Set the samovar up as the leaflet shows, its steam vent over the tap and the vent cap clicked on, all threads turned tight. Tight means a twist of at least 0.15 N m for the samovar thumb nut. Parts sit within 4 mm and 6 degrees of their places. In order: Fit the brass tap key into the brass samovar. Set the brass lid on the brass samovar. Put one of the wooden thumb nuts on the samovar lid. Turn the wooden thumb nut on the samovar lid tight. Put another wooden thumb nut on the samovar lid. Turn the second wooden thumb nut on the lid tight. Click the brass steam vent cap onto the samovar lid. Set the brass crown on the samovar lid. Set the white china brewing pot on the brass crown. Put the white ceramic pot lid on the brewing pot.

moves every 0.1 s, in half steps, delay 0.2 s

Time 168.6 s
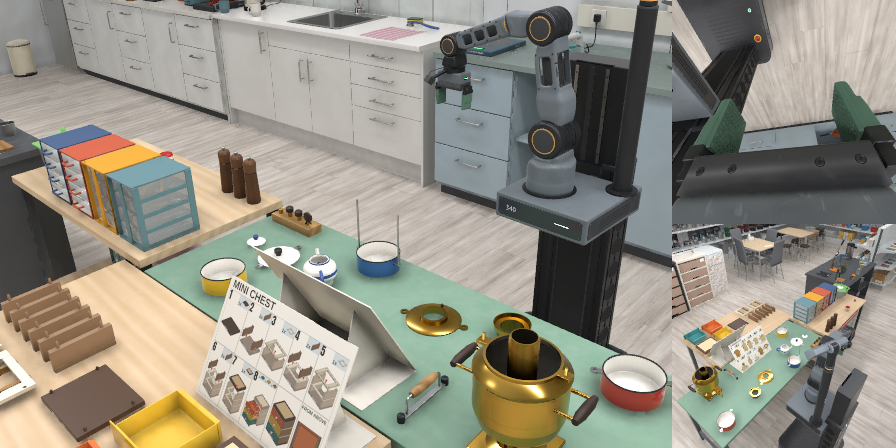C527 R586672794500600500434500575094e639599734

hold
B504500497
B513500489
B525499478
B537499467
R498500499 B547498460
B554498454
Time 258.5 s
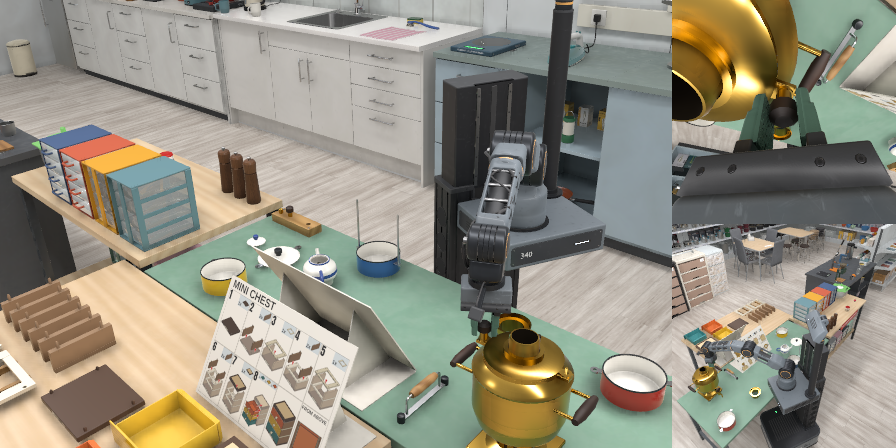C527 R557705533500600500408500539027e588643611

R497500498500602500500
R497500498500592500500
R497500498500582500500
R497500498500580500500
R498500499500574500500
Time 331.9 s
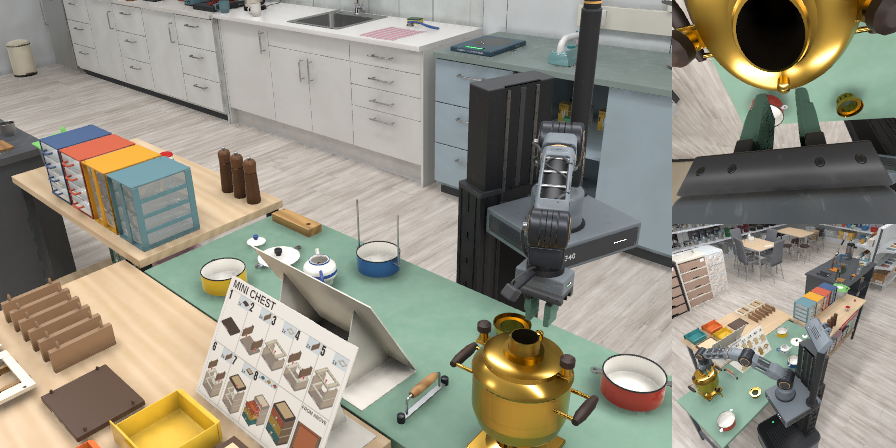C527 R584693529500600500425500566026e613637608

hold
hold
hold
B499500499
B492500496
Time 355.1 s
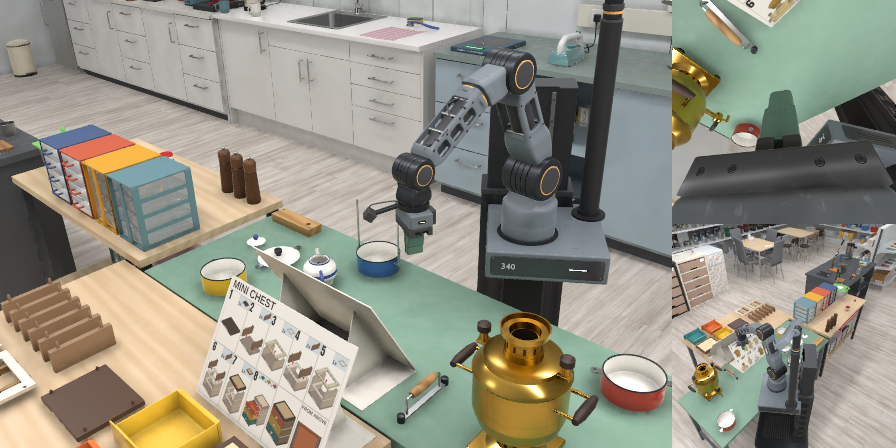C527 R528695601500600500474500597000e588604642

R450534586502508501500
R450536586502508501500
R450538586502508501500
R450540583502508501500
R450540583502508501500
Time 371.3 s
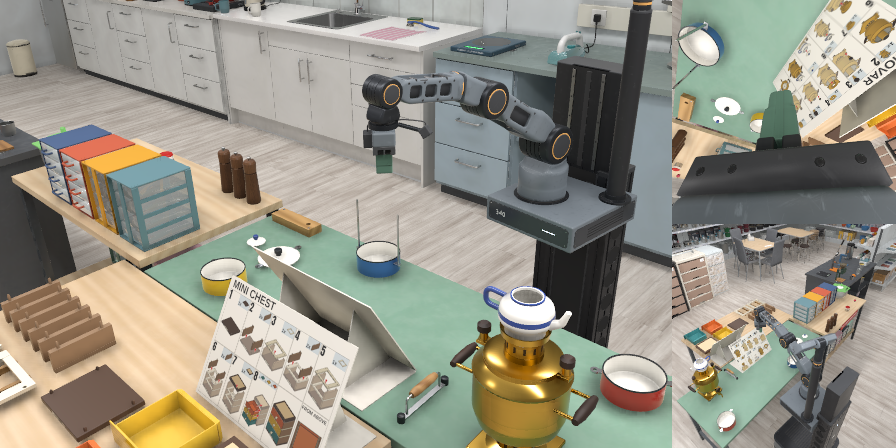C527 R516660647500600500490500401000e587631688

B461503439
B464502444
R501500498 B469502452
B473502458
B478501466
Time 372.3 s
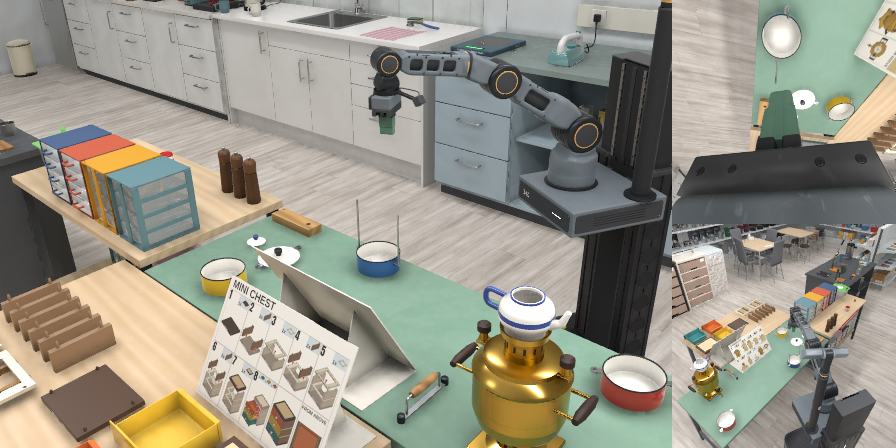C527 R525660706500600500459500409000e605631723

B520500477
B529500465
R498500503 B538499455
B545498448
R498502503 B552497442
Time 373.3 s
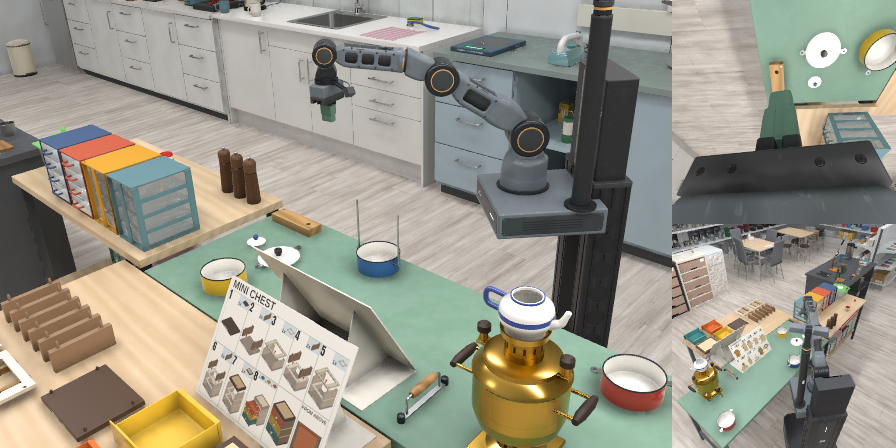C527 R477660750500600500433500426000e558631742

B567495432
B565495435
B561495440
B557496445
B551496453
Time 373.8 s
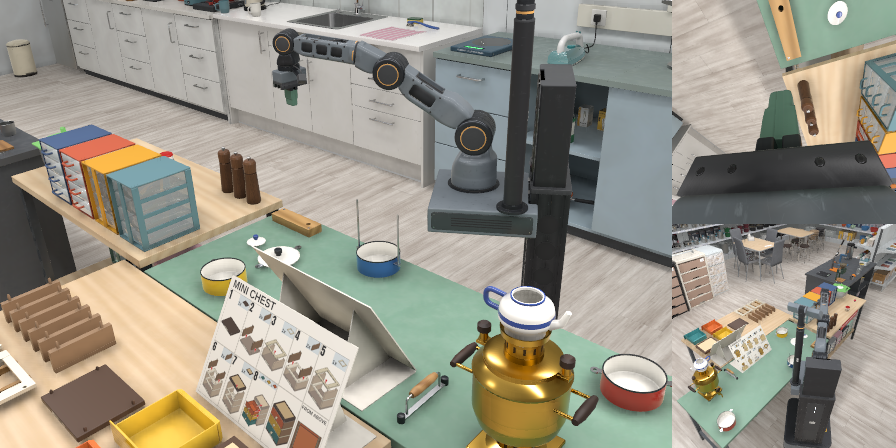C527 R451660797500600500416500445000e527631768

R501498498 B544497460
B535498468
B527498477
R502498497 B518498484
R501498496 B509498493
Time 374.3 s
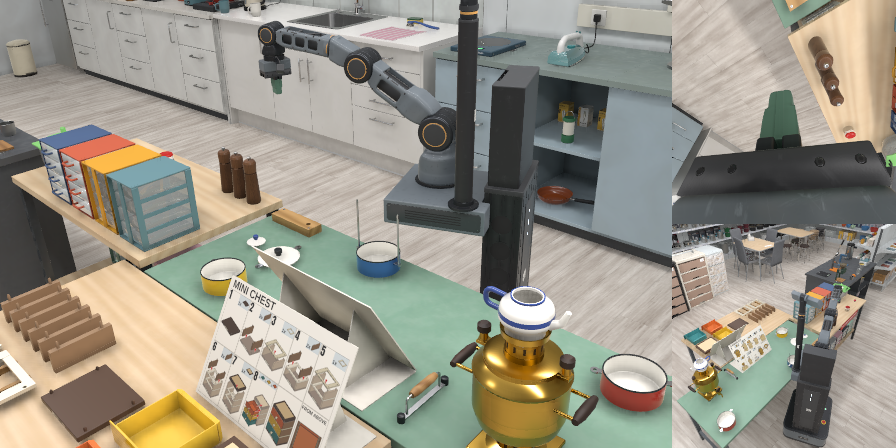C527 R440660827500600500409500458000e511632787

hold
hold
hold
hold
hold
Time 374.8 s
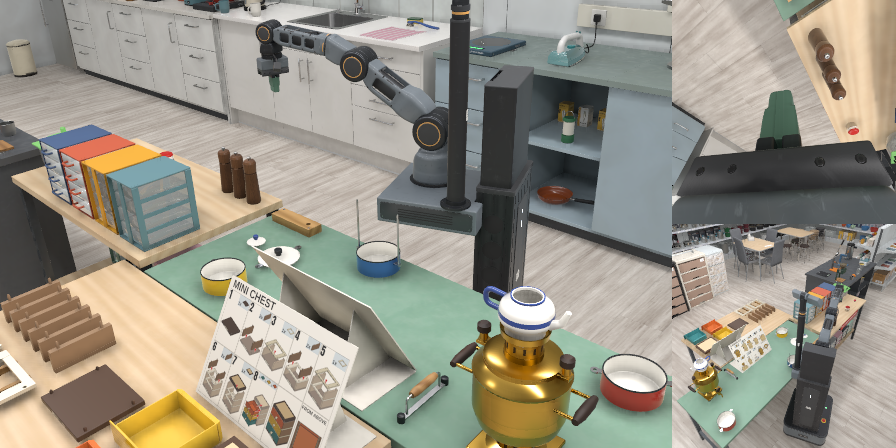C527 R438660829500600500409500459000e509631788

hold
hold
hold
hold
R497512490500498500530 B500500500
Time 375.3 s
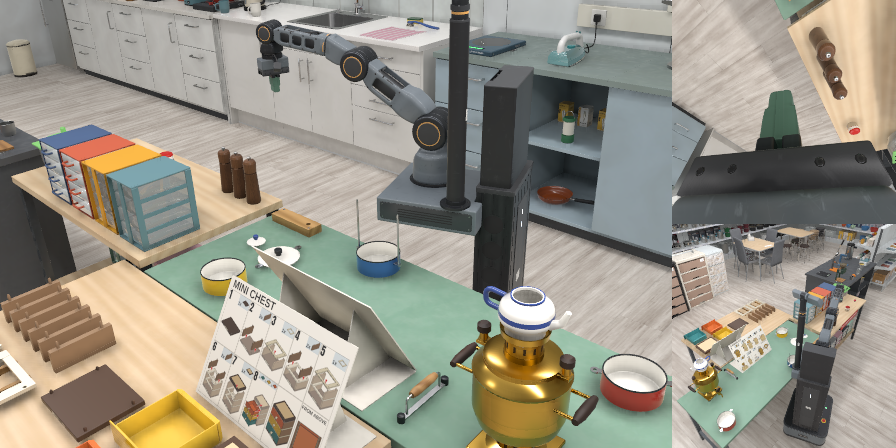C527 R439660830500600500409500459000e509631789

R492528478500496500500
R485546460500494500500
R480564448500492500500
R478574441500492500500
R476576440500492500500
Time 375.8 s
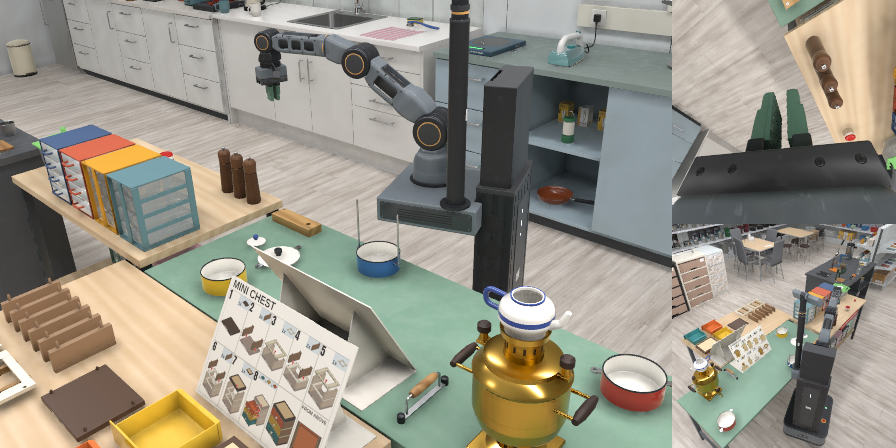C527 R436670822500600500410500455019e510627784

R478576441500490500500
R479580443500490500500
R479578443500490500500
R479580443499490502500
R478580444499492502500
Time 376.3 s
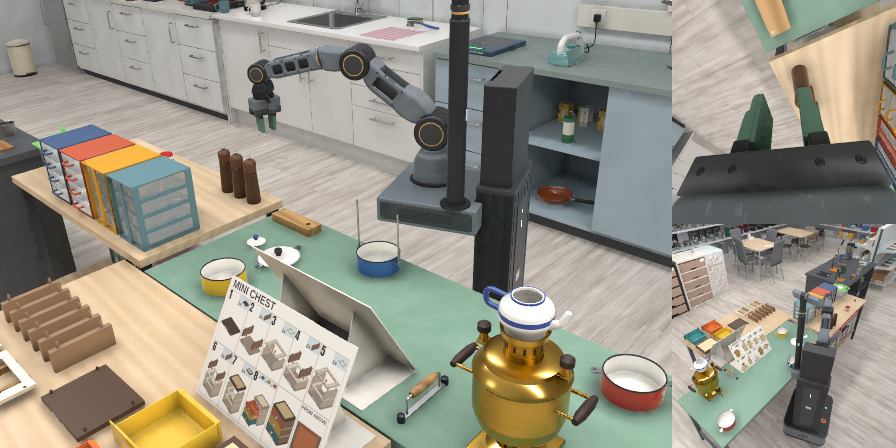C527 R429692805501600500415501447030e507628777

R479580445500492500500
R479582445500490500500
R481580447502490501500
R481582447500490500500
R481584447499492502500
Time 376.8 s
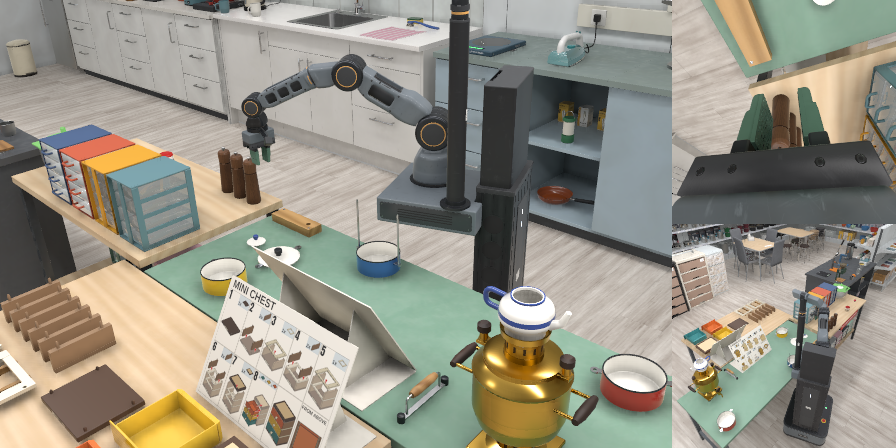C527 R423715790500600500420500440030e500636772

R480584448499492502500
R481582447500490500500
R481582449500490500500
R481584449500490503500
R483582451499492502500
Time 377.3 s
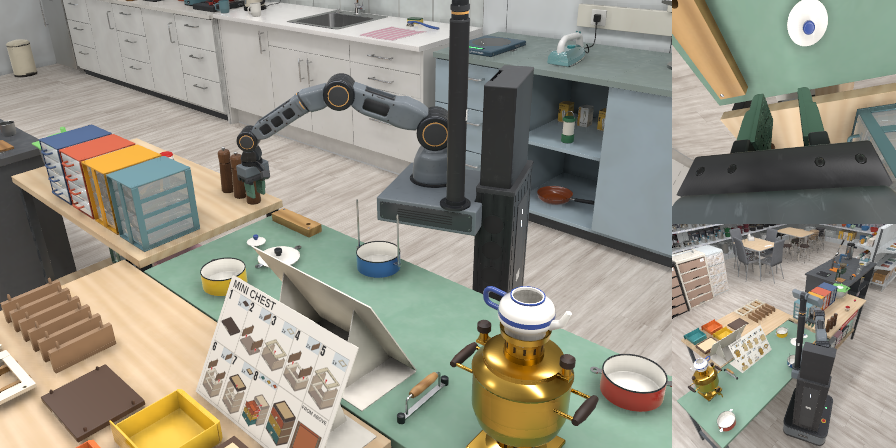C527 R417738776501600500426500433030e491650766

R483578454500492500500
R486560466500494500500
R492538478499496502500
R497516490
hold
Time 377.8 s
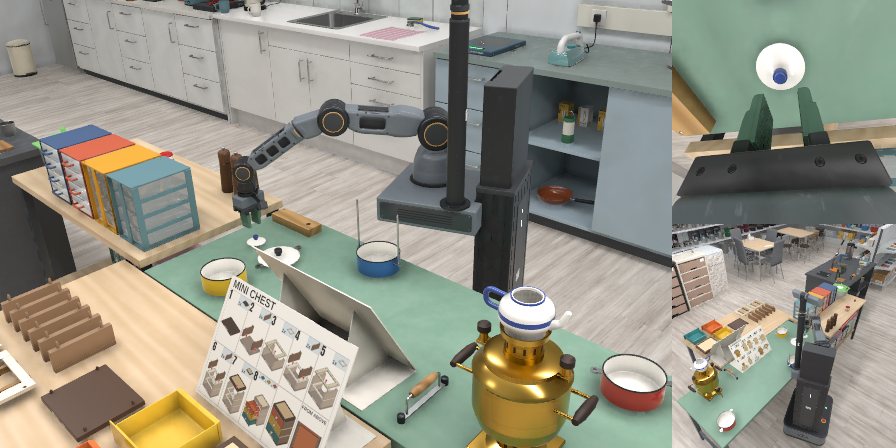C527 R413756765500600500430500428030e487667761

hold
hold
hold
R506516502503498500500
R513532503
R512538502
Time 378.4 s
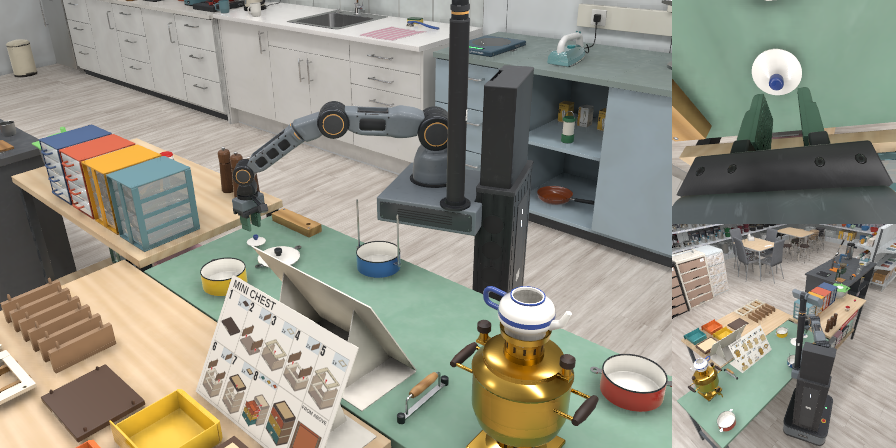C527 R413758765500600500431500428030e487667761

R508534503
R503532502
R502526501
R500514500
R500504500
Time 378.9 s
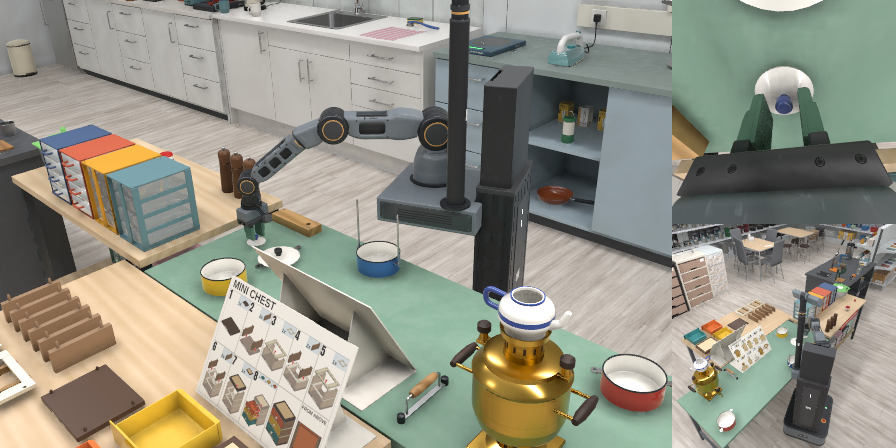C527 R415767765500600501431501428030e486672761

hold
hold
R500500500500500500470
hold
hold
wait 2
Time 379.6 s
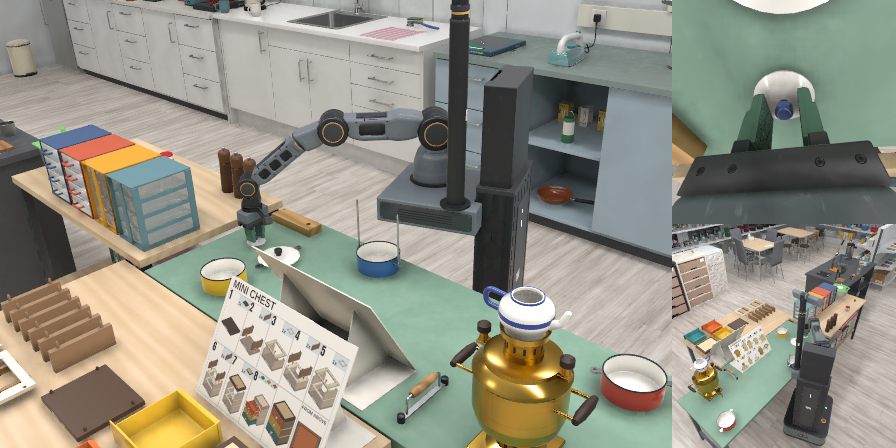C527 R415768765500600501431501428020e486673761

hold
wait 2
R500484500
R500466500
R500444500
R500436500
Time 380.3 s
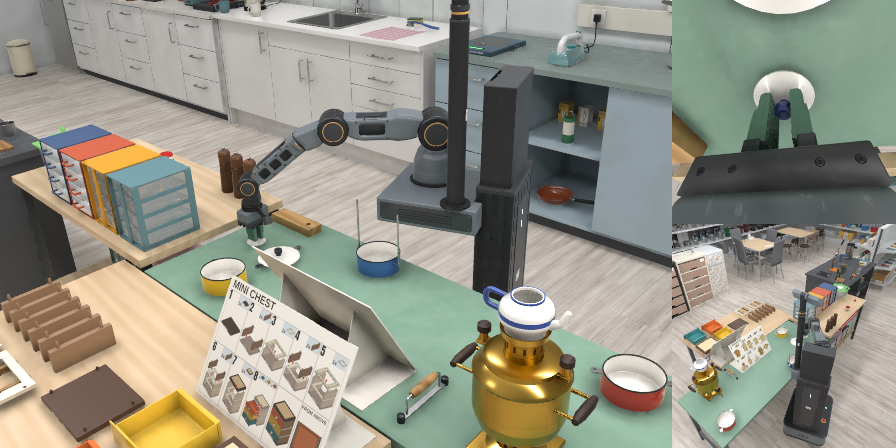C527 R415765765500600501431501428016e487670761

R500456500
R500486500
hold
hold
R513486500
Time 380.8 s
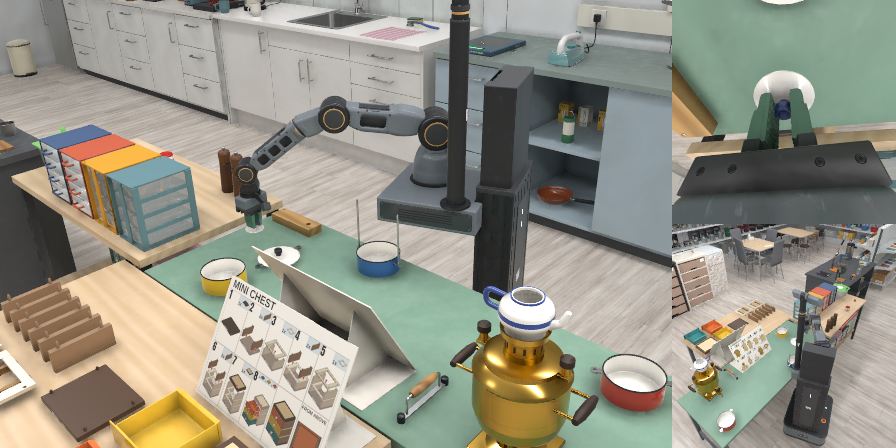C527 R415755765500600501431501428016e488663761

R527470498
R545448498
R562432496
R572422493
R575422493
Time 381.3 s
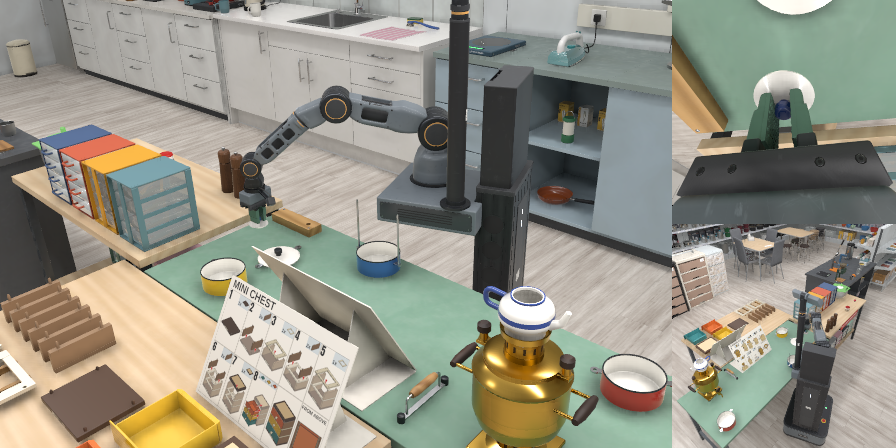C527 R423747765500600501431500428016e493645760

R576426494
R578426495
R579428494
R582428493
R582430493
